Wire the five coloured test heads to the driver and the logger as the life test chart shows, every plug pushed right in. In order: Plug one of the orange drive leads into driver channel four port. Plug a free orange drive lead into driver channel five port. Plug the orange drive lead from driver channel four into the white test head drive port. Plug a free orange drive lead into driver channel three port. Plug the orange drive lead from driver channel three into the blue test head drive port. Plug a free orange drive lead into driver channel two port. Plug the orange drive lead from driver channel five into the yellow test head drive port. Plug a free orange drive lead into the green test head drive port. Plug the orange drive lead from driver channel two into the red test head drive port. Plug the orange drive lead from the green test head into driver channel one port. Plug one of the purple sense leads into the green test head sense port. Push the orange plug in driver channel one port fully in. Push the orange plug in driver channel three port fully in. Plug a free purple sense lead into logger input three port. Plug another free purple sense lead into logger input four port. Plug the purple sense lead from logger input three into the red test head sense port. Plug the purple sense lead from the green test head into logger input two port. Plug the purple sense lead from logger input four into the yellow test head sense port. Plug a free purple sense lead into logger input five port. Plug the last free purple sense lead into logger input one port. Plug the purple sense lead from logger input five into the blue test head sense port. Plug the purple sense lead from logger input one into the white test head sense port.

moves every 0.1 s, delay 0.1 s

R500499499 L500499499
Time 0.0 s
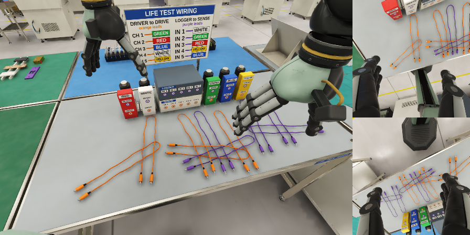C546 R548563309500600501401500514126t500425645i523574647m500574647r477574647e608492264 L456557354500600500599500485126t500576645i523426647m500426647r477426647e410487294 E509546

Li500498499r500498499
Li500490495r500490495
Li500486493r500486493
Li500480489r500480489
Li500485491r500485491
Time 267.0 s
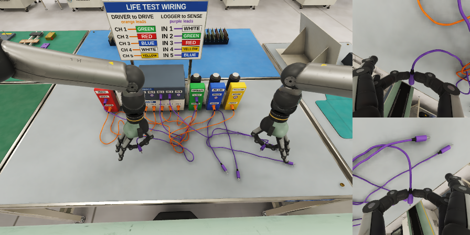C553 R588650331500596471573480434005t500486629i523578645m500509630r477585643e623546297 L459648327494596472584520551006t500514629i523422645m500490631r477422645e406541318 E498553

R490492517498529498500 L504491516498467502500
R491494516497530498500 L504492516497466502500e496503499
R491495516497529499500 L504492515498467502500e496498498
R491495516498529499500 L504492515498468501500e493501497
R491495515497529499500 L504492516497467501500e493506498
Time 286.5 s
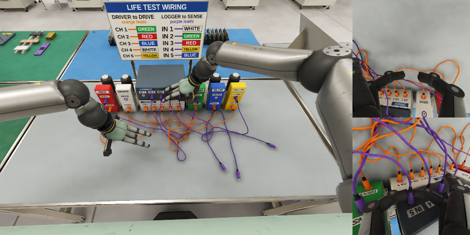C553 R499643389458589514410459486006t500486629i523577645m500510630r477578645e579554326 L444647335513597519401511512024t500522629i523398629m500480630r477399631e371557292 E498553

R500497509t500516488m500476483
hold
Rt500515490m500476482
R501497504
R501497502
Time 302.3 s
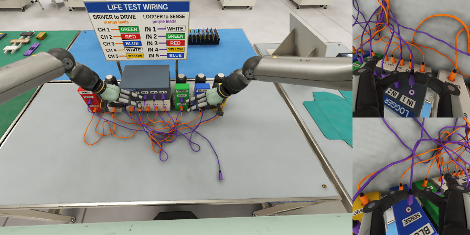C553 R528648379456588517411458483005t500486629i523577646m500509631r477584643e604550315 L438642377543589517410543506006t500514629i523424646m500491631r477415643e377561298 E498553

hold
hold
R501499499 L501499499
R502499499 L502499499
Re498499502
hold
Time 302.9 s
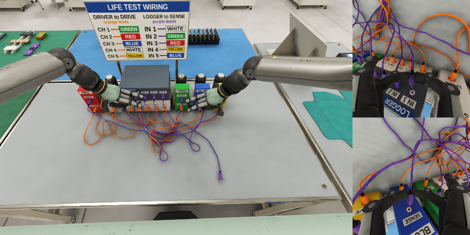C553 R528648379456588517411458483005t500486629i523577646m500509631r477584643e604550315 L439642377543589517410543506006t500514629i523424646m500491631r477412641e377561298 E498553

hold
L500499499
hold
R500499501 L500498500499499500500
R499500503498499500500 L500499502498499500500
R499501505497499500500 L500499505498498500500
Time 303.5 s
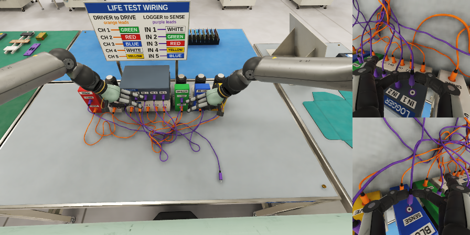C553 R528649380456588517411458483005t500486629i523577646m500509631r477584643e603550315 L439642377543589517410543505006t500514629i523424646m500491631r477412641e378561299 E498553

R499500508497499500500 L500499507498498500500
R499500508498499500500 L500499507
R499499506 L500499506
R501499504 L500499504
R500499504
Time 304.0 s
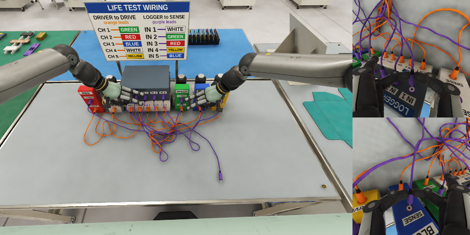C553 R527649384456589512411458483005t500486629i523577646m500509631r477585643e598551318 L439643381543589515410543502006t500514629i523424646m500491631r477412641e382561302 E498553

R500499503 L500499500
R501497502 L499498502
R501497501 L500498503
R501497503 L500498505
R501498506t500509494i500501499m500487491r500504497 L499497506501501501500
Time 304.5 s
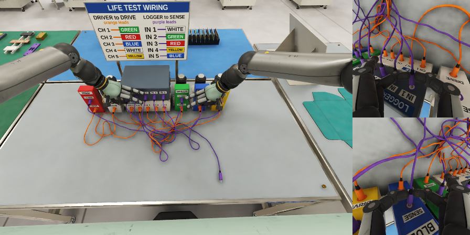C553 R528649386456589512411458483005t500486629i523577646m500509631r477585643e597551318 L439642383543589515410543502006t500514629i523424646m500491631r477412641e383561303 E498553

R501498509t500511493m500484489 L499497508503504501500t500490494i500499499m500514492
R500498510t500512492m500482487 L500498510503506501500t500489493m500516490
R500498511t500514491m500480485 L500498511502504501500t500487491m500518488
R500498512t500515489m500477483 L500497512502502501500t500486490m500521486
R500498512t500516488m500476481 L501497511t500484489m500523484
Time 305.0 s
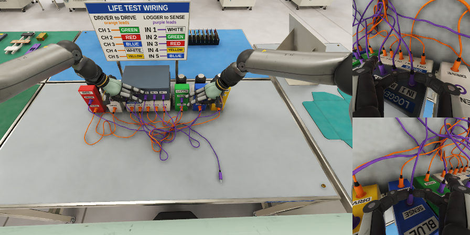C553 R528649389456589512411458483005t500486629i523578645m500509631r477584643e594551321 L438642387542589514410542509006t500514629i523423645m500491630r477412641e386560307 E498553

L500497510t500484488m500524483
R500497511t500516489m500475481 L500497510t500484489m500524481
R500497509 L500497508
R500497505 L501497505
R500498501 L501497501
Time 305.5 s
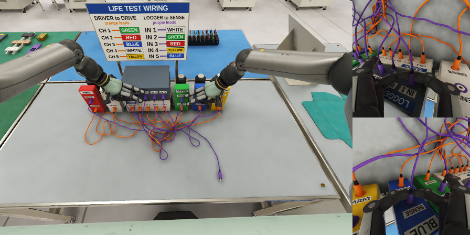C553 R528649391456589511411458483005t500487629i523578645m500510631r477584643e593552322 L438643388542590514409541510006t500514629i523423645m500491630r477412641e388560309 E498553

R500498499 L501497498
R500498498e500496500 L501497497
R500498498
hold
hold
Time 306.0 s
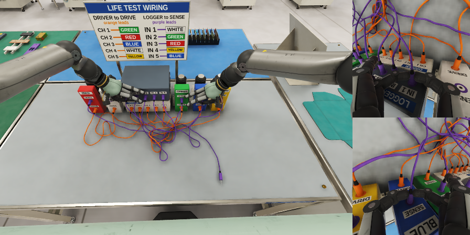C553 R528649388456589512411458483005t500487629i523578645m500509631r477584643e595550319 L438642386542589515409541510006t500514629i523423645m500491630r477412641e385560305 E498553

Rt500509494m500485491r500503498 Lt500491494m500515491
Rt500501499m500498499r500501500 L501498498t500499499m500502499
Rt500499500m500501500 Lt500501500m500499500
hold
Rt500499500m500501500 Lt500501500m500499500
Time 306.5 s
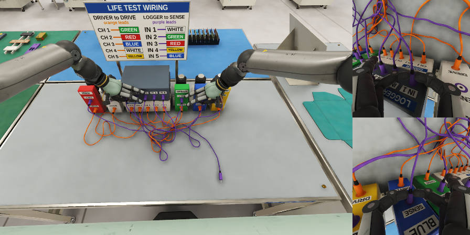C553 R528649388456589512411458483008t500485630i523578645m500510631r477584643e595550319 L438642386542589515409541510008t500516630i523423645m500490631r477412641e385560305 E498553

Rm500501500r500499501 Lt500501499
Rt500496499i500505498m500506499r500503498 Lt500504499i500498499m500495499
Rt500492499i500514492m500510499r500510493 Lt500508499i500488494m500490499r500493495
Rt500491500i500517491m500508500r500514490 Lt500506500i500486492r500494496
Rt500496500i500516490r500512491 Lt500503500i500483490m500495500r500490492
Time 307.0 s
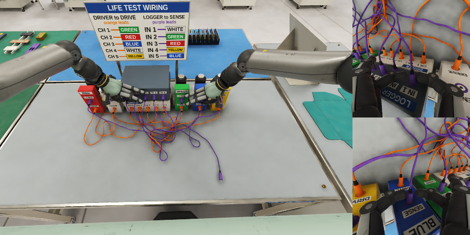C553 R527649388456589512411458483019t500480629i523586641m500517630r477587641e595550319 L438642385542589515409541510020t500521629i523417642m500483630r477410639e385560305 E498553

Rt500500501i500512491m500501500 Lt500499500i500485490r500494495
Rt500502500i500505495 Lt500499500i500489492
R502497496i500504497r500510491 L500498498i500494495r500495496
R504492492i500503498 L499497497r500495496
R507486484 L499495496i500497497r500497497
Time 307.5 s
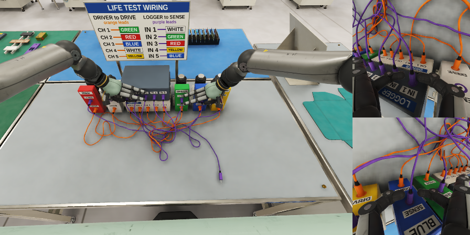C553 R528648387456589512411458483023t500479629i523597634m500519630r477595636e596550319 L438642385542589515409541510023t500522628i523400632m500480630r477405636e385560305 E498553

R509482472i500504496r500507494 L498493493r500496497
R509481461500497500500r500507494 L498491490
R507484452500490499500r500504496 L498490488
R506489454500482498500e514486488 L497490486r500496497
R508495463500474498500e503486496 L497491483r500496496
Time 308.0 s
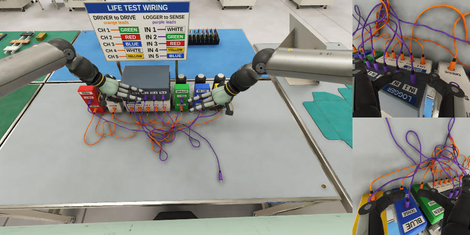C553 R532640369456589508413459474023t500479629i523602630m500519630r477602629e609545311 L437638381542589515409541510023t500522629i523400631m500480630r477402633e381559302 E498553

R509499472501470498500e494487502 L498491480500500501500r500496496
R511501476501468497500e492490505 L499491477500500502500
R513502477502468497500e493497505 L500491474500500503500
R514502478502468498500e494498505 L501492472500500504500
R515503478502468498500e492500506 L502492471500500505500
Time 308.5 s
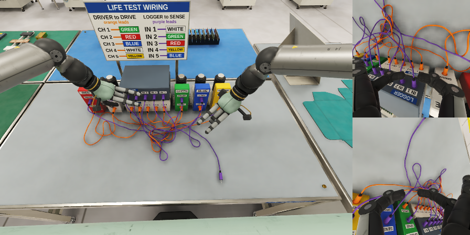C553 R539640354462591487439465429023t500479629i523602629m500519630r477603629e610538309 L436633369538591516408537510023t500522629i523400631m500480630r477398629e373557294 E498553

R515502479503469498500e493499505 L500491473501500505500
R515503480503469498500e494501505 L497489475501500504500
R515504480503468499500e493499505 L495486475500500504500
R516505480503468500500e497503503 L493484477500500504500
R517504480503468500500e498502502 L492483479500501504500
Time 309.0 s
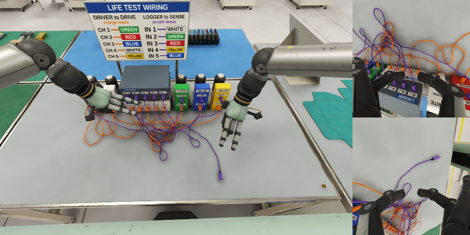C553 R547642343477594473491471405023t500479629i523602629m500519630r477603629e608538311 L434627355530594518405529510023t500522629i523400631m500480630r477397629e367554287 E498553

R517505481503468500500e498501502 L490481481500501505500e495486492
R517505481503469500500e500502501 L489481483500500505500e495483491
R518505481503468501500 L488479485500500505500e495483492
R518505481503468502500 L488479485500500504500e496482491
R518506482503468502500 L486479486500500504500e495481489
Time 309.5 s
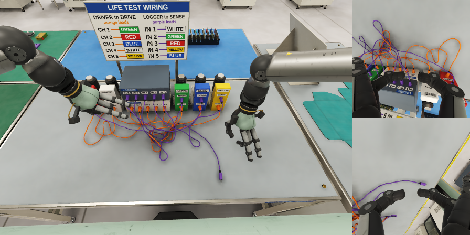C553 R557645333493595470548477416023t500479629i523602629m500519630r477603629e609538310 L428617346522596518403520511023t500522629i523400631m500480630r477397629e363547280 E498553

R517506482503469502500 L486479487500500505500e497482491
R517506482502469502500e507502495 L487480487500500505500e498483492
R518506482502469503500e510508493 L487482488500500504500e497486490
R518507482502469503500 L488485488500500503500e497487489
R518508482501468503500 L488488488500500502500e497491489
